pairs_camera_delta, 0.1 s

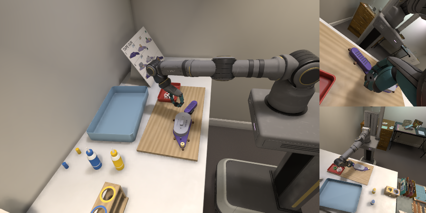R 86 -16 908, 8 75 65, 84 30 -45, 19, tips 13 24 104, 18 56 105, 3 56 105. Base. Camera 662, -9 -75 -65

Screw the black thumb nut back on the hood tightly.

position x=+4 y=+7 z=-13 rotation rx=-3.0 ry=-26.3 rz=-23.4 grip=-15 thumb thumb_x=+1 thumb_y=+9 thumb_z=-2 index index_x=-1 index_y=-7 index_z=-2 middle middle_x=+0 middle_y=-3 middle_z=-1 | base forward=+0 left=+0 turn_left=+0.0
